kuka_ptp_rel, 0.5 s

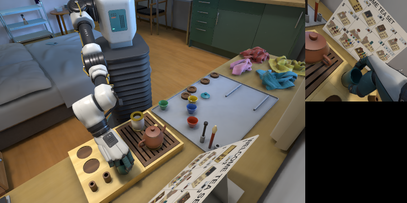R joints 62 -5 44 14 -66 -30, 723 -123 88, 1 -1 -100, 86 52 1, 43, tips 16 17 124, 24 75 125, 6 75 125, -10 43 56, -22 42 51. Torso joints 261. Base. Camera 1082 -94 631, -75 19 -63, 28 96 -4

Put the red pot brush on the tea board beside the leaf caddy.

PTP_REL {A1 0.05, A2 0.02, A3 -0.57, A4 0.08, A5 0.49, A6 -0.14}
GRIP(50.4)
SET_thumb({thumb_x -1.5, thumb_y -18.0, thumb_z 2.2})
SET_index({index_x 1.2, index_y 11.9, index_z 1.4})
SET_middle({middle_x 0.1, middle_y 9.8, middle_z 1.6})
